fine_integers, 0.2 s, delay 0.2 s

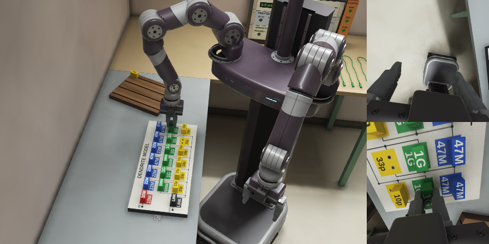R 218 -320 61, -1 1 -100, 52 -86 -1, 18. L 503 242 246, 0 0 -100, 0 -100 0, 94. Base. Camera 1270 464 1270, -61 -42 -67, -60 80 4
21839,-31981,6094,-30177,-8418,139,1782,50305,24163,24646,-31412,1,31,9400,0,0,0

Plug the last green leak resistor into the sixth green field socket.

21822,-31971,5100,-30171,-8418,98,0,50295,24192,24639,-31406,0,32,9400,2,-2,1
